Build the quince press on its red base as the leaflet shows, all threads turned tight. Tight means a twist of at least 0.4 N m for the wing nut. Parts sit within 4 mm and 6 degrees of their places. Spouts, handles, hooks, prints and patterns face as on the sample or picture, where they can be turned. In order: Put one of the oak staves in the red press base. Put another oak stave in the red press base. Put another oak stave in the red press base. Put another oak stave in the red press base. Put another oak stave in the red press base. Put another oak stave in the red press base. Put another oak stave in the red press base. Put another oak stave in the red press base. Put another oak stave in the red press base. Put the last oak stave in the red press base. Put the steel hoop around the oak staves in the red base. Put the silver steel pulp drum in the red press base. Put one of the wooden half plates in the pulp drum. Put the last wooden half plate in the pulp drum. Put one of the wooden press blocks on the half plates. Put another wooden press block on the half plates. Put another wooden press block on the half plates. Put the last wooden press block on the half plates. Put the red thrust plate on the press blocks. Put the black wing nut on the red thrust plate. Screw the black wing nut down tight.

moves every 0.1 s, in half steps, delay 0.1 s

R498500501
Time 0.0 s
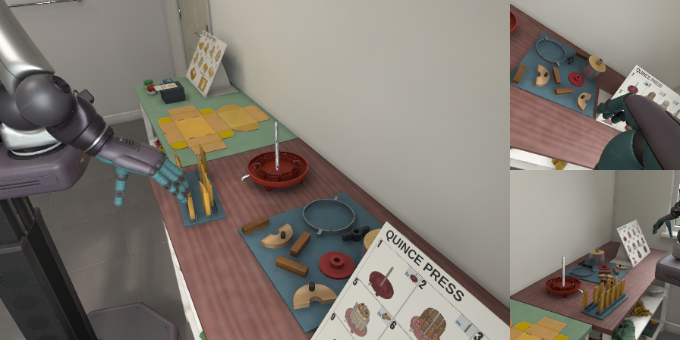C531 R442597395500600500598500518096t515488623i521606624m504606625r487607622l472604602e365490432

Rm500498500
Ri498500500m500481499r500489501l500498501
Ri496500500m500456485r500458494l502476507
Ri495500500m502445462r502437467l506446496
Rm502459456r503449447l507439468
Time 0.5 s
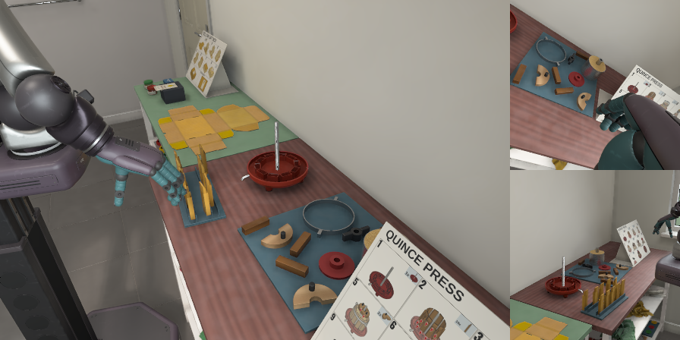C531 R442597395500600500598500518086t515488623i518605624m504572617r487577620l473589608e366490432

Ri498500500m502482469r502477457l505461455
Rl501489465
Rm500499494r500500496l500501484
Rm500500495r500500498l500501494
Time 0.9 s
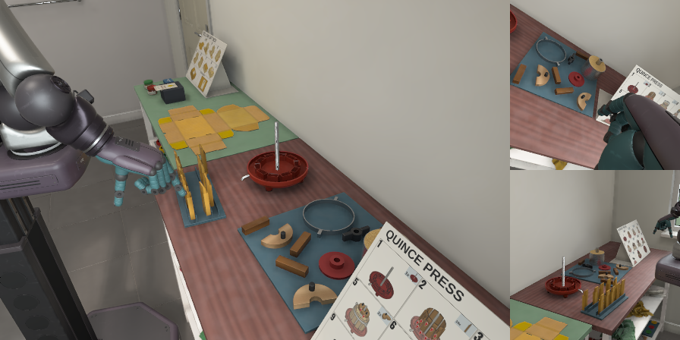C531 R442597395500600500598500518071t515488623i516605624m506543579r490540571l478538564e365490432

Rr500501495l501500497 B501496502
Rr500500498 B504486508
Rr500500498 B508472516
Rr500500499 B512460523
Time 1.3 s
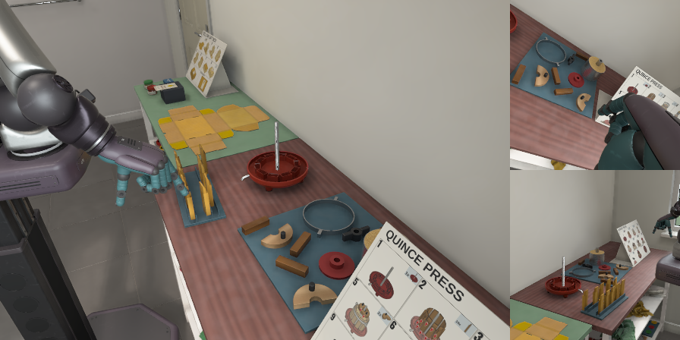C531 R444597394500600500598500520072t515488623i516605624m506544574r490540568l479539560e367490430

B515450528
B518444531
B519442533
B518444533
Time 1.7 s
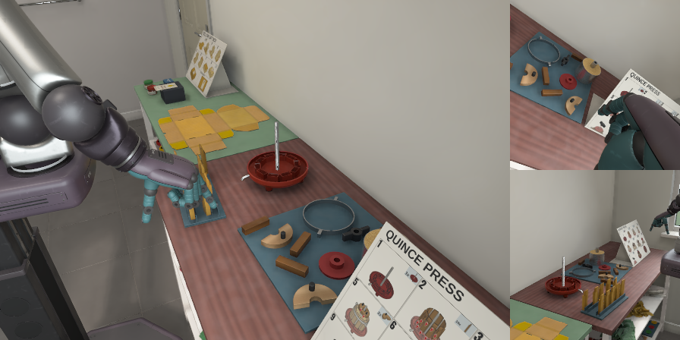C531 R460597382500600500596500528072t515488623i516605624m506544574r490540567l479539560e378490414

B516448530
B513456525
B510467519
B506481512
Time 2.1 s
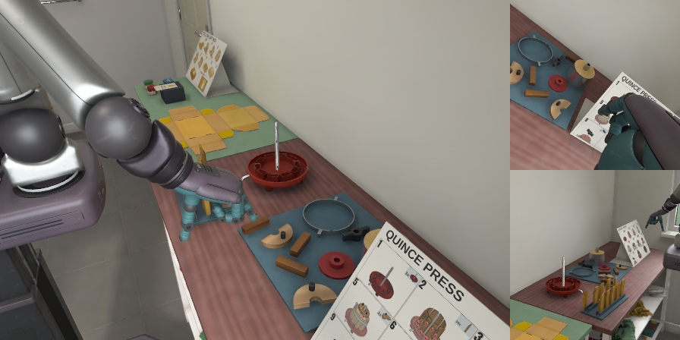C531 R477598372500600500593500536072t515488623i515605624m506544574r490540567l479539560e393490396

hold
hold
hold
hold
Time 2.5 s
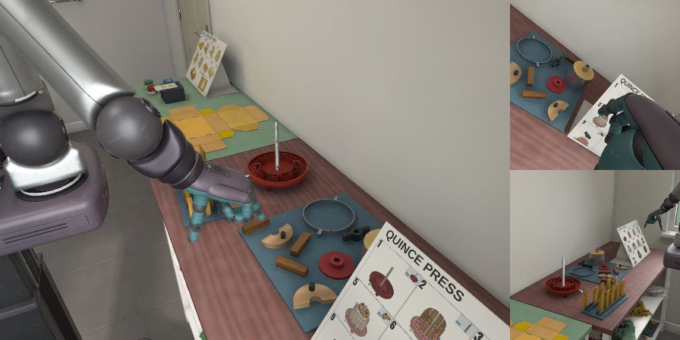C531 R479597372500600500593500537072t515488623i515605624m506544574r490540567l479539560e397490393

hold
hold
hold
hold
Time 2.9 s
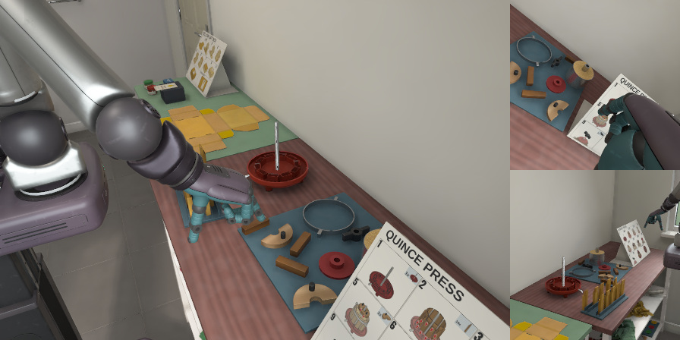C531 R480597371500600500593500537072t515488623i515605624m506544574r490540567l479539560e397490393

R498500500
R498508500e500508500
R498518500e500520500
R498532500e500534500
R500546500e500544498
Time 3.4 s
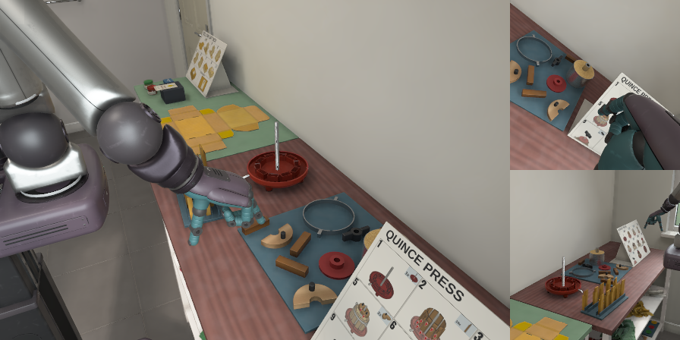C531 R479599371500600500593500537072t515488623i515605624m506544574r490540567l479539560e397491393

R500558500e503552494
R500562502e503554492
R498558502e502554496
R498554502e500552500
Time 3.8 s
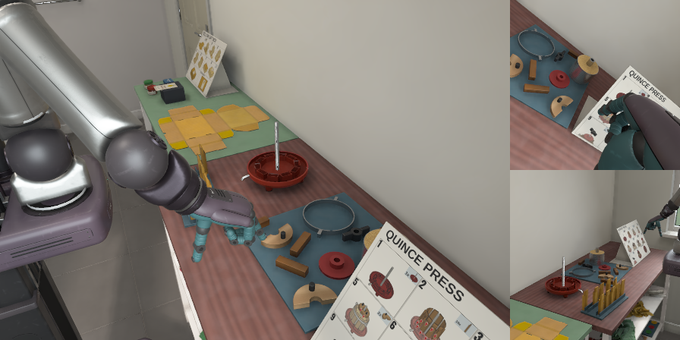C531 R480609371500600500593500537072t515488623i515605624m506544574r490540567l479539560e397499391

R498552500e500552502
R498552500e500552500
R498548500e500552502
R498550500e500552500
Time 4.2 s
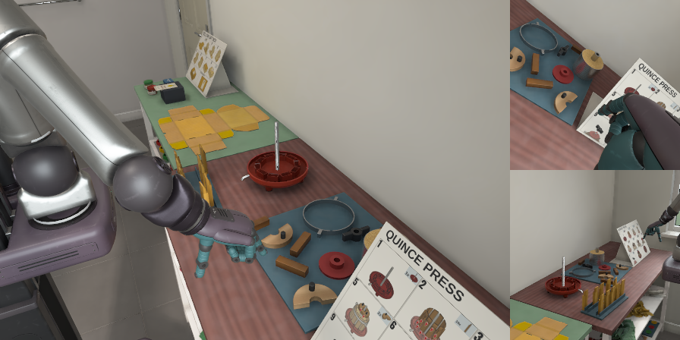C531 R479619371500600500593500537072t515488623i515605624m506544574r490540567l479539560e398509391

R500550500e500552500
R500552500e500552500
R500550500e500552502
R498550500e500552502
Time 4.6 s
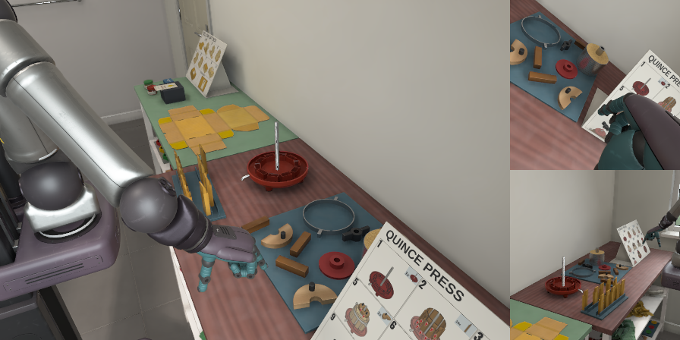C531 R480628371500600500593500537072t515488623i515605624m506544574r490540567l479539560e398518391

R498550500e498552502
R498550500e498552500
R498550500e500552500
R498546500e498550502
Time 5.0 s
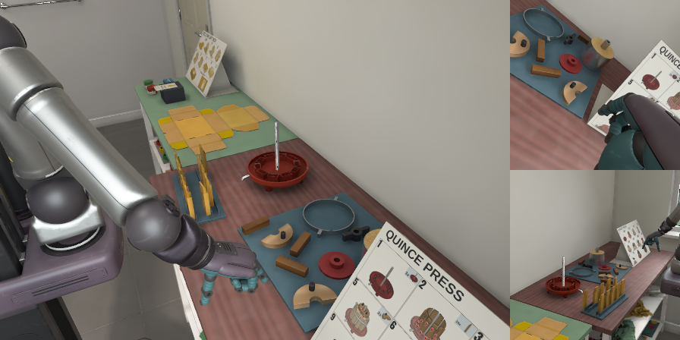C531 R479636371500600500593500537072t515488623i515605624m506544574r490540567l479539560e397527392

R500538500e497548508
R500524500e497534508
hold
hold
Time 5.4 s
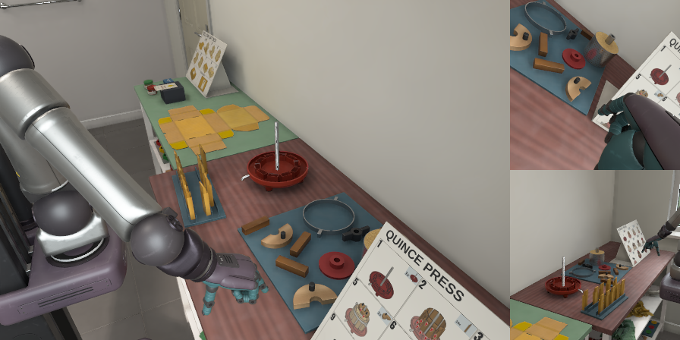C531 R479642371500600500593500537072t515488623i515605624m506544574r490540567l479539560e397535393

hold
R496484504500490500500t500504501i500496501
R495466511500476500500t500512501i500489501
R490446525500454500500t500512501i500487501
R482440544500436500500t500513500i500487500
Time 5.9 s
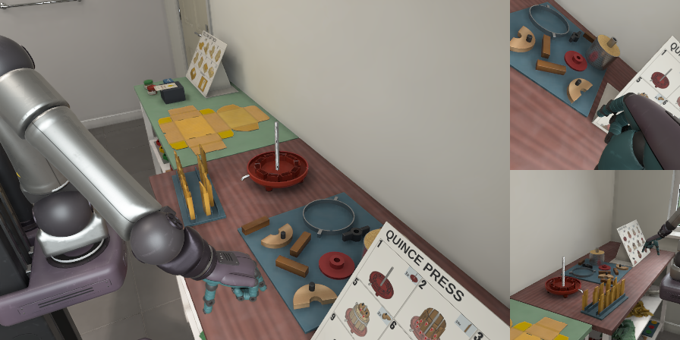C531 R479640372500600500591500542064t515493624i516600625m506544574r490540567l479539560e396535394

R474442565500424500500t500512500i500487500
R466452584500418500500t500513500i500487500
R459466600500414500500t500514500i500487500
R456478611502412502500t500512500i500488500
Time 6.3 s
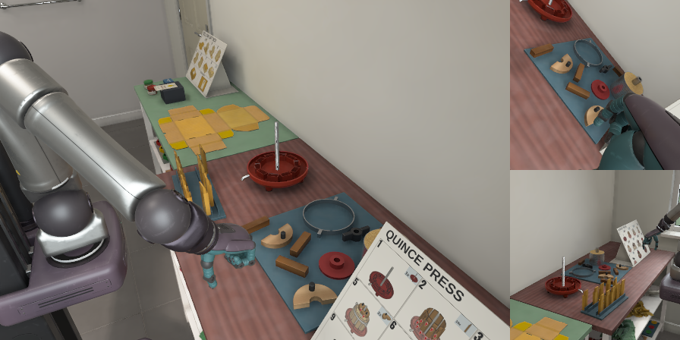C531 R476630381500600499566500575039t515509624i516583625m506544574r490540567l479539560e395534397

R453490619502412502500t500510500i500488500
R451496623502412502500t500508500i500496500
R450500627500412500500t500507500i500496500
R450502629500414500500t500503500
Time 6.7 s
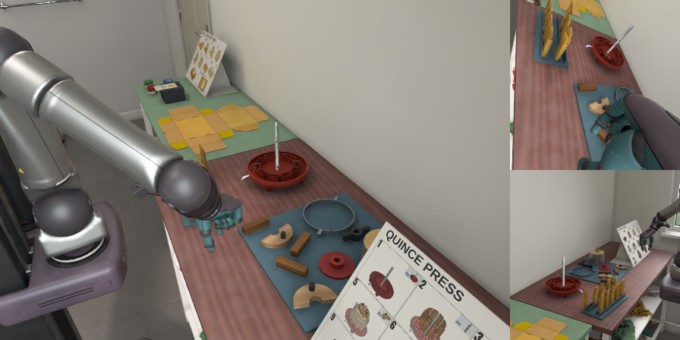C531 R468628401500600500520500598019t515522624i516569625m506543574r490540567l479539560e394533400

R450502629500414502500t500502499i500497499
R450502629502414502500t501513496i501486496m500500498r500500497l500501498e516502499
R448502627502414502500t500506499i500495499m501500500r500500499l500500499e526506494
R448502627502414500500t501513497i501489497m500500498r500500497l500500498e535508491
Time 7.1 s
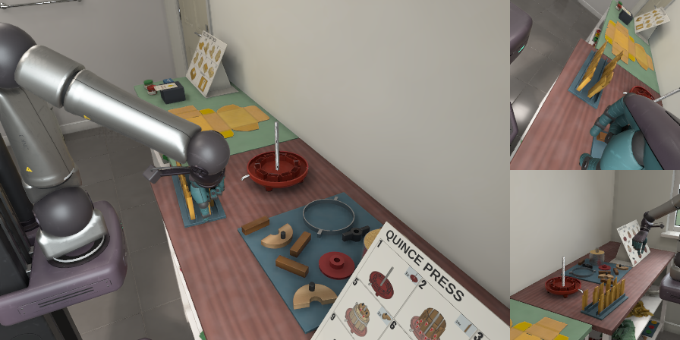C531 R460628423500600499469501595010t515529623i516564624m506543573r490540566l479539559e396533403

R448502627500414500500t499493502i499507502m500500501r500500501l500500501
R450500627500414500500
R450500627500414502500m500500502
R452500627502414502500
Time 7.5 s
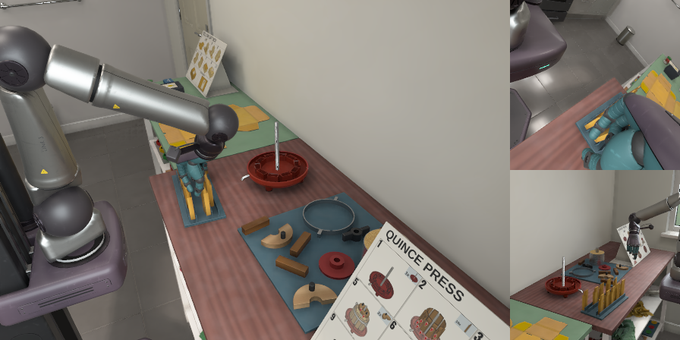C531 R451628446500600499426501567008t515530624i516564624m506543573r490540565l478539559e403534401

R452504625502414500500
R451508621502414500500
R458524604502418500500
R466538584500424500500
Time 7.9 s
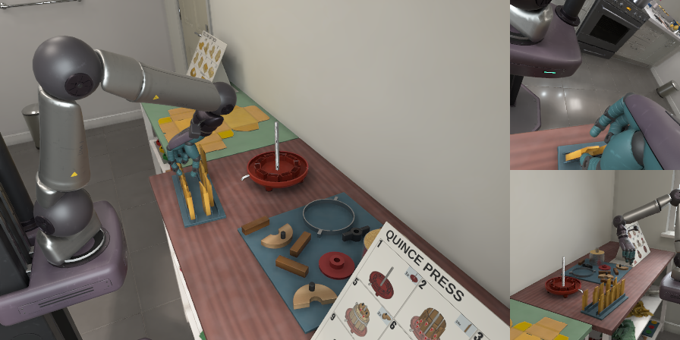C531 R443629467500600500402500521013t515527624i515566625m506543574r490540566l478539559e421540403

R477548552500438500500
R487544527500456500500
R493530509502476500500
hold
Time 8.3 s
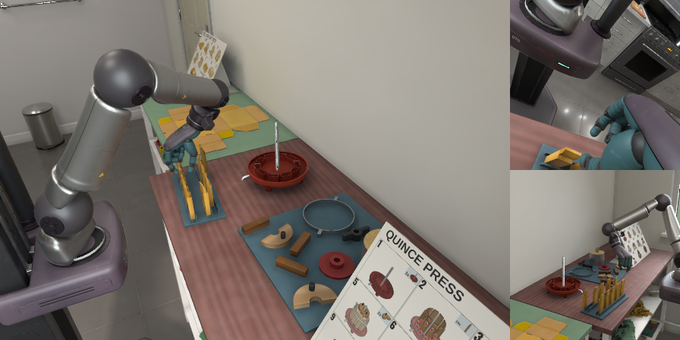C531 R438636479500600499402500482013t515526624i515566625m506543574r490540566l478539559e437548413

hold
hold
R500500498500500500500
hold
R500506498t500505500i499497500
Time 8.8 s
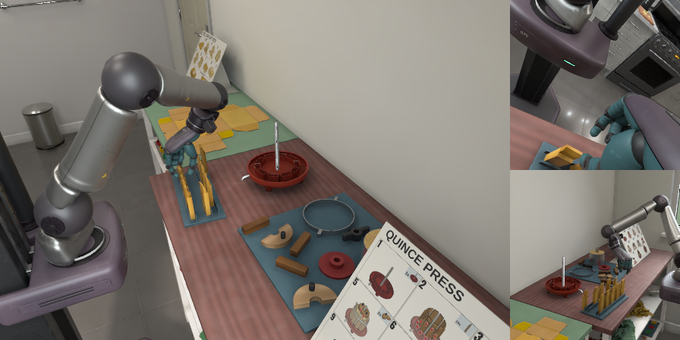C531 R438638479500600500403500478013t515526624i515566625m506543574r490540566l478539559e439549414

R500518498
R500534498i500497500
R502548496t501503499i501497499m500500499
R502552496t500499500i500501500m499500500
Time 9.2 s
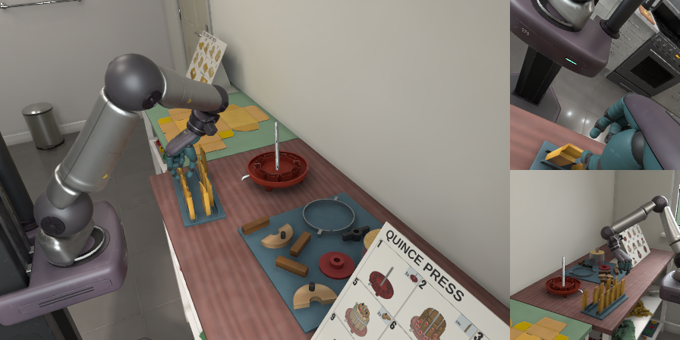C531 R438641479500600500403500478007t515531624i515564625m506543574r490540566l478539559e440550415

R500550496t500504499i500496499m500500499r500500499l501500499
R498544498t501509498i501492498m500500497r500500497l501500497
R498538498t501513496i502488496
R498528498t500501501i500500501m500500501r500500501l500500501
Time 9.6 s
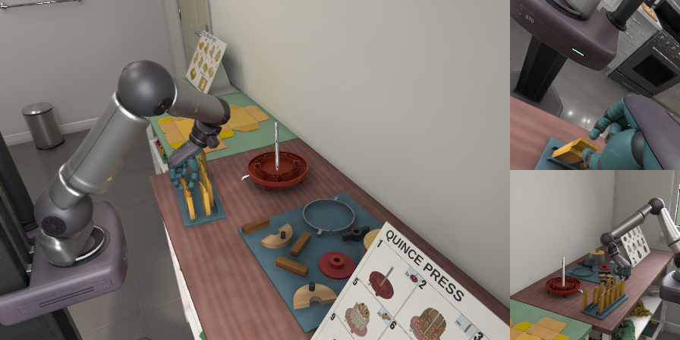C531 R439650479500600500403500477001t515535623i516559624m506543573r490540565l479539558e444554416

Rt499495502i499506502
R500508498t500501500i500499500m500500501r500500501l500500501
Rt501510497i501490497m500500497r500500497l500500498
R500490498t502512496i502488496l501500497
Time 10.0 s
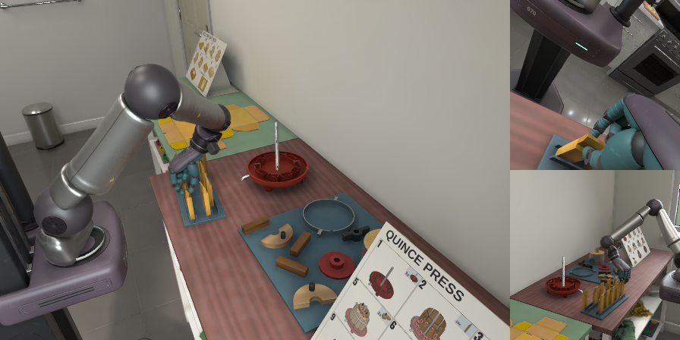C531 R439653479500600500403500477001t515536624i516560625m506543573r490540566l479539559e446556417

R498474498t500498501i500503501m500500502r500500501l500500501
R500446498500508500500t500503500i500499500m500500502r500500502l500500501
R500418498500522500500t501508498i501493498m500500498r500501499l500501499
R502394502500540500500t501511496i501490496m500500497r500500497
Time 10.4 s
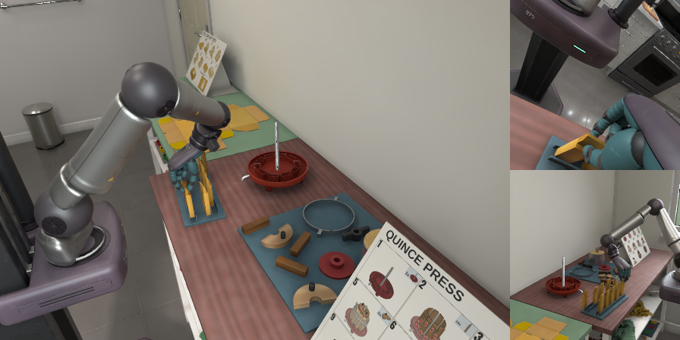C531 R439650479500600500402500478000t515537624i516559625m506543573r490540565l478539558e444554416

R507380507500556500500t501511496i502488496m500500497r500500497l501501498
R518382522500568500500m500500497r500500497l501501498
R532394537500576502500m500500497l501501498
R550422558500578502500m500500497r500500497l500500498
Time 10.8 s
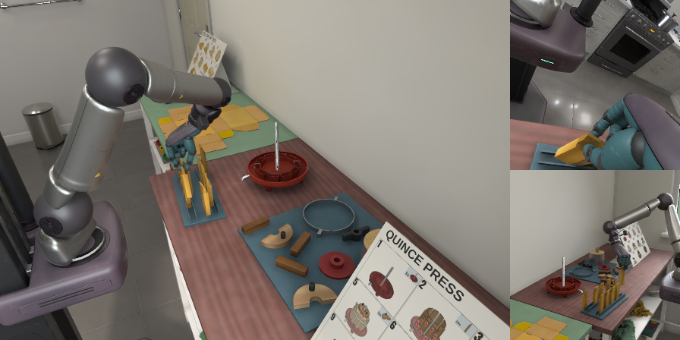C531 R440631481500600500400500508000t516539623i516557624m506543569r490540561l479540555e432545410

R567458576502576502500m500500497r500501497l500500498
R582488585502572500500
R592504586502570500500i501490496m500500497r500501498l500501498
R600508579500570500500
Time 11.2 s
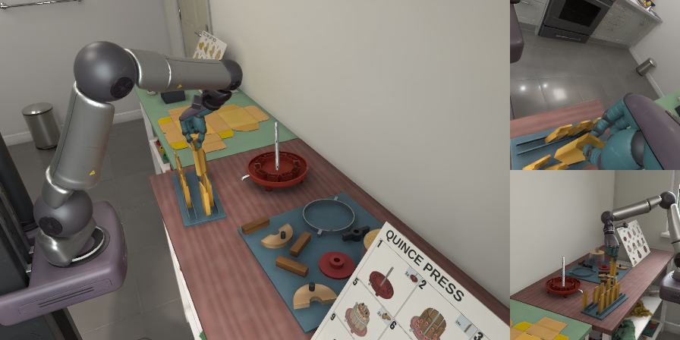C531 R451621493499600500414499551000t516539623i517557624m507544565r490541558l479541553e431544412

R605510572502572500500
R610510562502572500500t501511496m500501499r499501499l500500499
R618510553502572498500
R621510545502570498500
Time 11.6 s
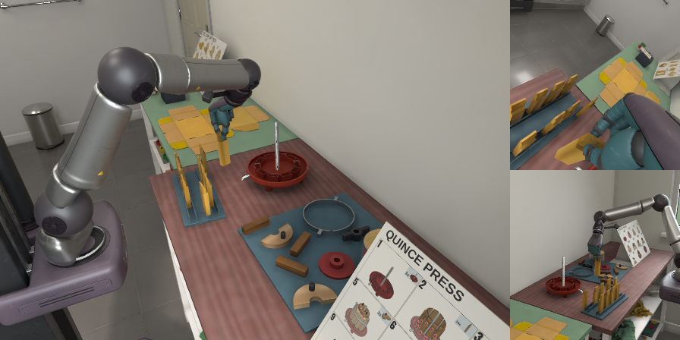C531 R468623506498600501442499582000t515539623i516557624m507544563r490541557l478542551e437548417

R624510541502570498500
R620516535502570498500
R613528532500572498500
R595544525500570498500
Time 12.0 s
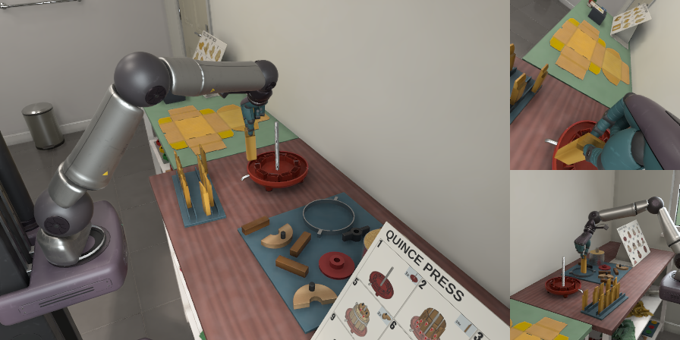C531 R489624514499600502481498598000t515539623i516557624m507545563r490542556l478542551e441552423

R570564518500566498500
R541570510502556498500
R520566502500542496500
R506548499500526496500
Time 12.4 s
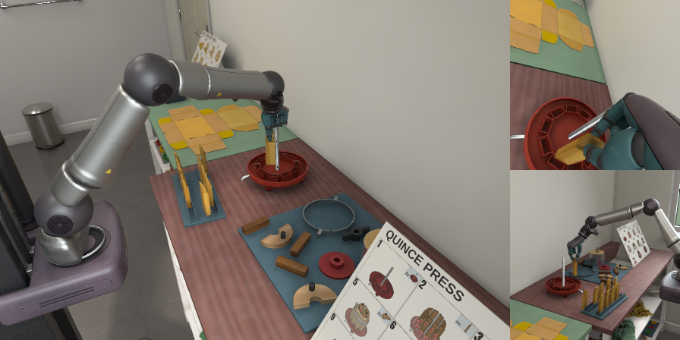C531 R503633518499600502520498598000t515539623i516557624m507545563r490542556l478542551e443554429

hold
hold
R498502496500502500500
hold
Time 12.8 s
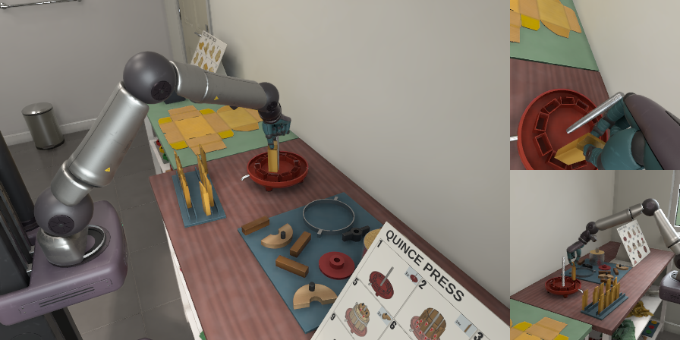C531 R504640518501600502531498595000t515539623i516557624m507545563r490542556l478542551e442554431

hold
R502506496500498500500
R501514494500496502500
R501520494
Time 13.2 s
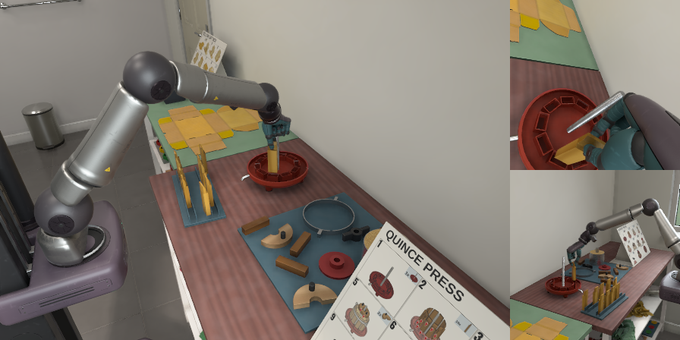C531 R504640518500600502531498595000t515539623i516557624m507545563r490542556l478542551e442554431

R500522496
R500522496
R498522498
R500524498
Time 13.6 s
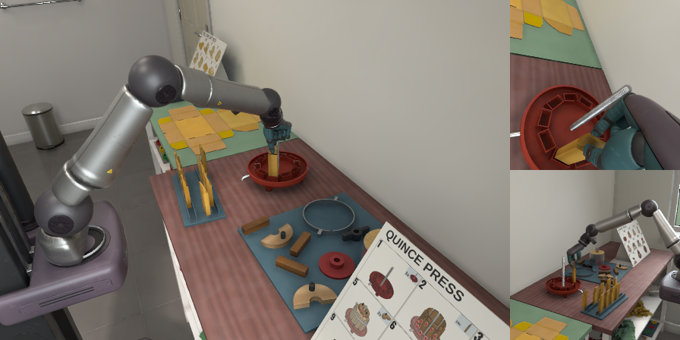C531 R505644517499600502530499595000t515539623i516557624m507545563r490542556l478542551e444556431

R498522498
R498516498
hold
hold
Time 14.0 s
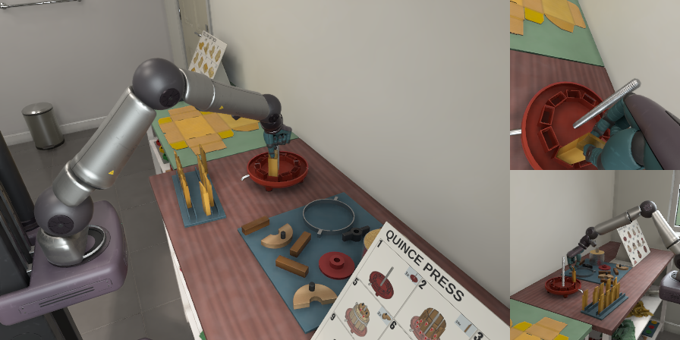C531 R505648517499600502530498595000t515539623i516557624m507545563r490542556l478542551e445557431

hold
Rt500505498i501495498
Rt500499500i500499500
R500502496t500498500i500502500
R500498496t500496500i499504500
R500486496t500493500i499507500m500500502r500499502l500499501
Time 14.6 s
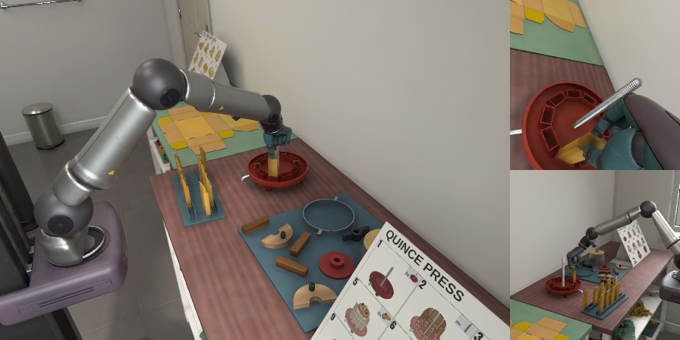C531 R505648517499600502530498595000t515537623i516558624m507545563r490542556l478542551e446557431

R498468498t500492501i499507501m500497504r501497503l501497503
R496444496500490500500t500493501m500499507r500499506l501498505
R491418495500472500500m500500504r500500504l501499503
R481408488500450500500i500501500m500500503r500499503l500500502
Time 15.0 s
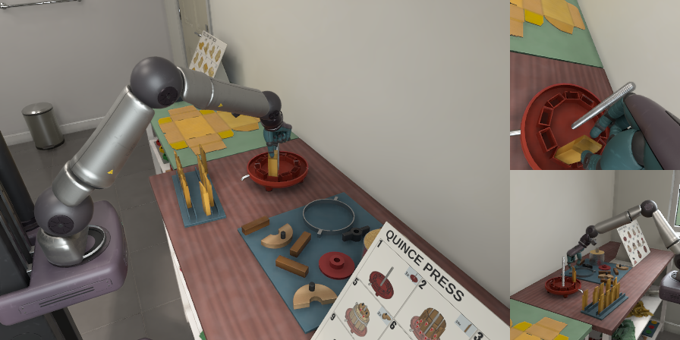C531 R504644517499600502529499596009t515529624i515566625m507542567r490540560l479539554e444556431

R468412477500432500500t500499500m500500502r500500502l500500502
R451428466500422500500r500500502
R436444458500416500500m500500502r500500502
R425460451500414502500m499500502r500500502l501500502
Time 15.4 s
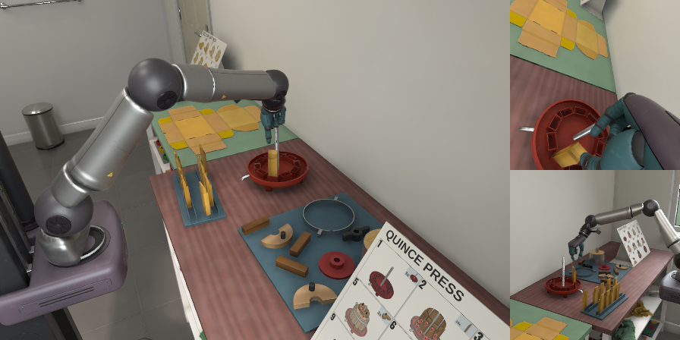C531 R500630514499600501494499600012t515527624i515567625m507543570r490540563l478539557e445556425

R417472446500412502500m499500502r500500502
R408482440500412502500m500500502
R402490437500412500500m500501502l500500501
R397496435500414500500
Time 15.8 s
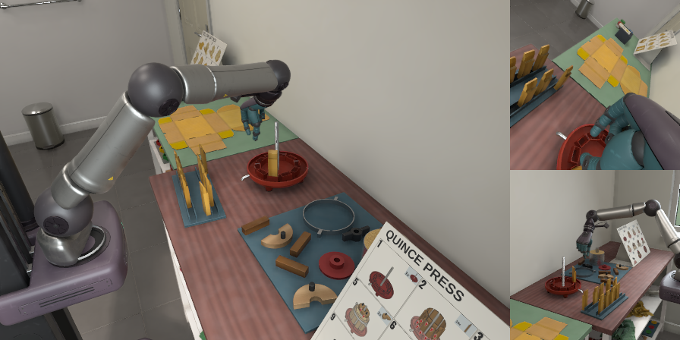C531 R486624506499600501446499584012t515527624i515567625m506543572r490540566l479539559e446556420

R396500435498414500500
R395504434498414500500
R397510435498412500500
R406522441500412500500
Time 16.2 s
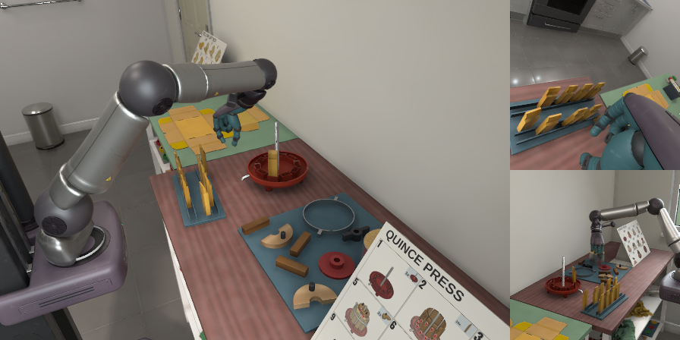C531 R469623495500600500412500547013t515527624i515567625m506543574r490540566l479539559e444553416

R415534448500412500500
R430552456498416502500e505506516
R444566465498418500500e518516524
R464570475498430500500e525524528
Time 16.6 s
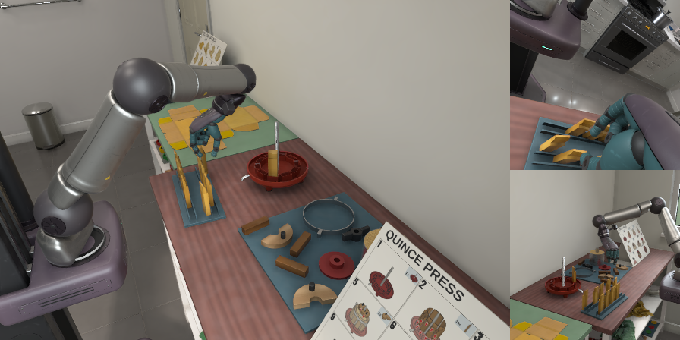C531 R454629486500600501400500497013t515527624i515567625m506543574r490540566l479539559e443552416

R479562486500446500500
R489544493500466500500
hold
R498508496500494500500
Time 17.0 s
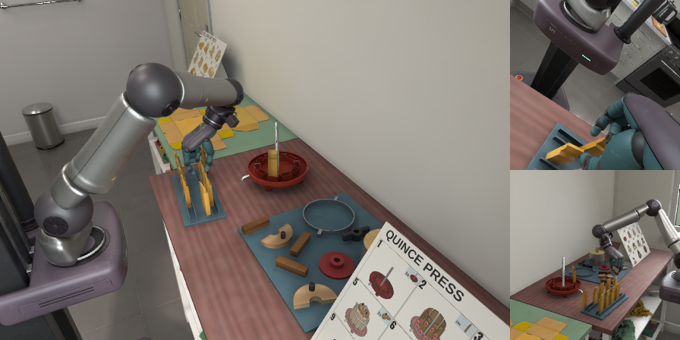C531 R450640483500600500407500463013t515527624i515567625m506543574r490540566l479539559e446556420

hold
hold
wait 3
R498496498
hold
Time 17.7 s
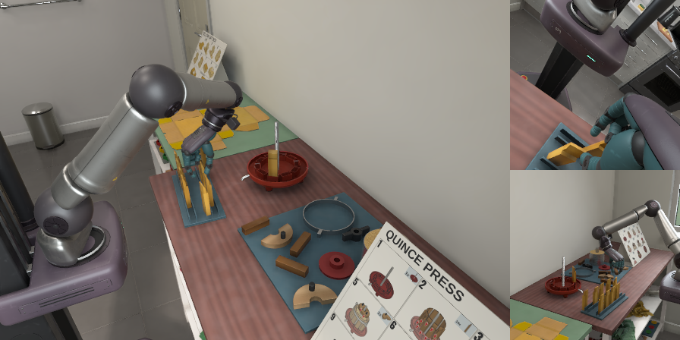C531 R450641483500600500408500460013t515527624i515567625m506543574r490540566l479539559e447557421

hold
R498498496
hold
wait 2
R500516498t500504500i500496500
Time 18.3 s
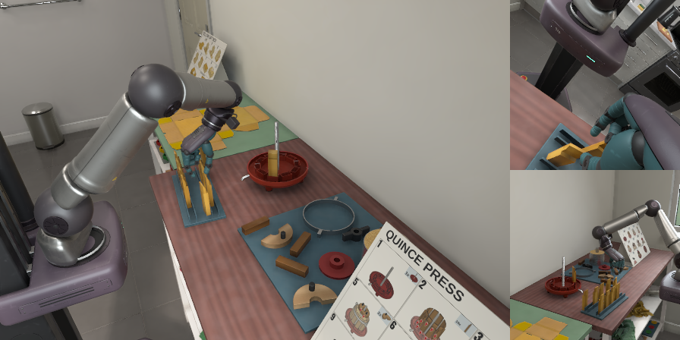C531 R449640483500600500408500460013t515527624i515567625m506543574r490540566l479539559e447557420

R500534498
R500550500t500501500i500498500
R498556500t500504499i500496499
R498552498t500499500i500501500
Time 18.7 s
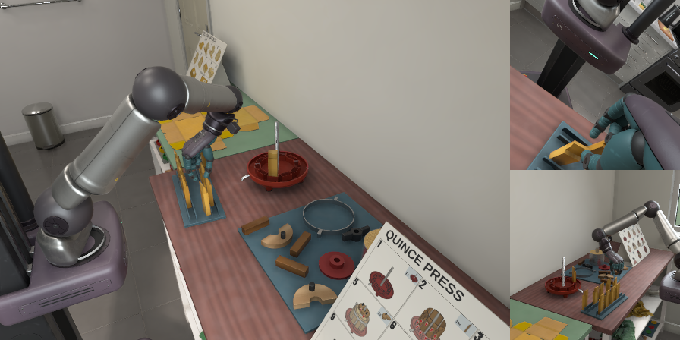C531 R450645483500600500408500460008t515531624i515564625m506543574r490540566l479539559e449558421

R498544498t500504499i500496499m500500499r500500499
R498526498t500502501i500498501m500500501r500501500
Rm500500501
Rt500503501i500497501m500500501r500500501
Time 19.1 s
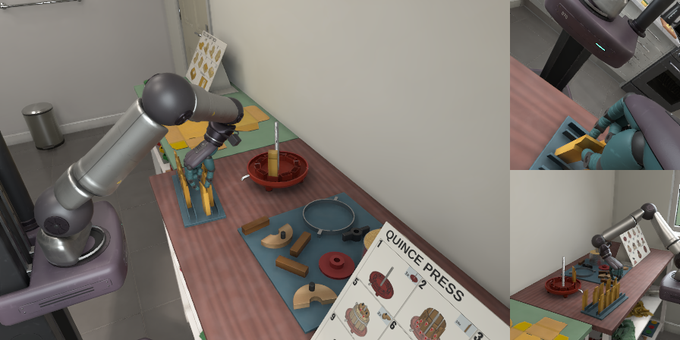C531 R449653483500600500408500460004t515533624i515561625m506543573r490540565l479539559e452562423

Rt500505500i501494500
R500500498t500506500i501494500
Rt500506500i501493500
Rt500503499i501495499
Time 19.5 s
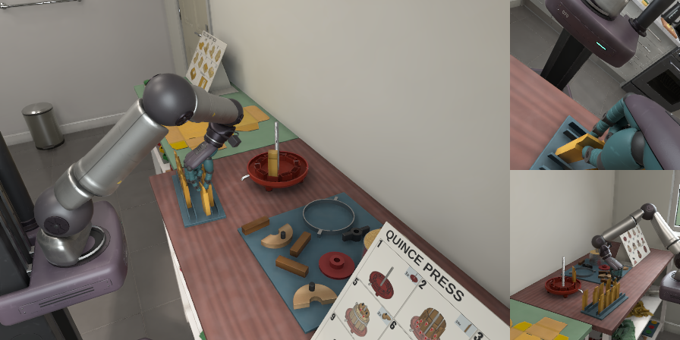C531 R449653483500600500408500460000t515537625i516557626m506543574r490540566l479539559e452562423

Rt501508497i502490496m500500498r500500498l500500499
Rt501514494i502486493m500500497r500500497l501500497
R498496498t502516494i502486494m500500497r500500497
R498480498i502485494m500500497r500500497l501501497
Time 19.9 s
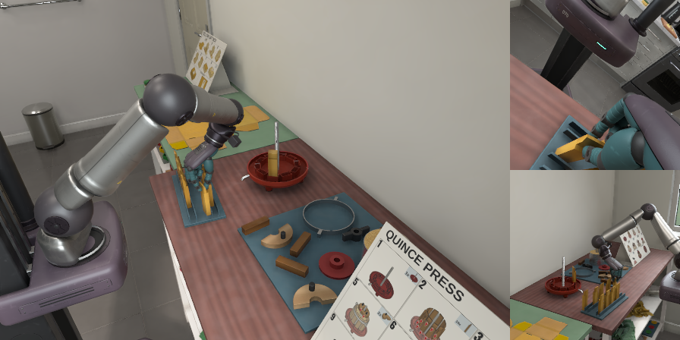C531 R450654483500600500408500460000t515537625i516555626m506543573r490540565l479539558e452562423

R498460498500502500500m500500497r500500497l501501498
R500434498500518500500m500500497r500500497l500500498
R500412498500540500500m500500497r500500497l500500498
R500398498500562500500
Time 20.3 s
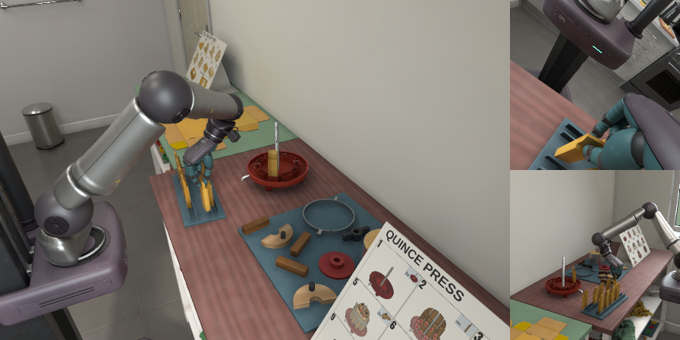C531 R450648483500600500407500463000t515538624i516556625m506544569r490540561l479540555e450560421

R502394498500576502500m500500497r500501497l500501498
R502396502500582502500
R504398504500584502500m500500497l500501498
R507404507500584500500m500500497r499501499
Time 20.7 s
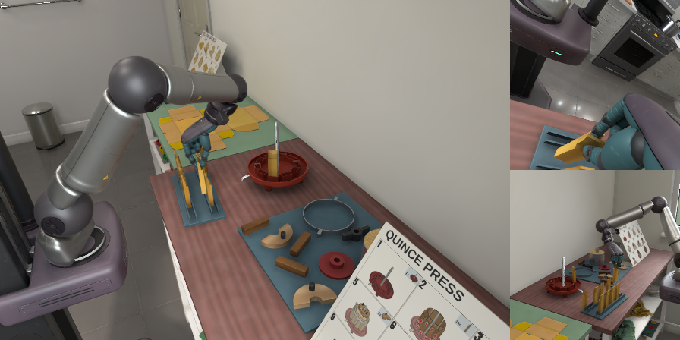C531 R450631483500600500400500503000t515538624i516556625m506544566r490541558l479540553e439550413

R509410509500586500500
R513420513502586500500
R518430518502586500500m500501499r500501499l500501499
R529452529502584500500
